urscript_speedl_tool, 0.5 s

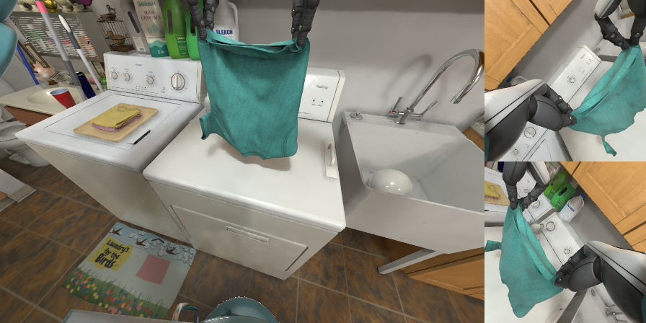R 110 54 383, 0 100 0, -9 0 100, 0, tips 16 38 125, 21 51 126, 8 52 126. L -80 53 441, 0 100 0, -49 0 -87, 0, tips 17 -37 125, 22 -52 126, 6 -43 123. Base. Camera 1356, 0 72 70, 100 0 0

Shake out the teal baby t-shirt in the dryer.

speedl(in_tool([0.000, 0.000, 0.000, 0.00, 0.00, 0.00]), a=5) # right
rq_move(255) # right
set_thumb([0.000, 0.000, 0.000]) # right
set_index([0.000, 0.000, 0.000]) # right
set_middle([0.000, 0.000, 0.000]) # right
speedl(in_tool([0.000, 0.000, 0.000, 0.00, 0.00, 0.00]), a=5) # left
rq_move(255) # left
set_thumb([0.000, 0.000, 0.000]) # left
set_index([0.000, 0.000, 0.000]) # left
set_middle([0.000, 0.000, 0.000]) # left
set_base([0.000, 0.000, 0.000])
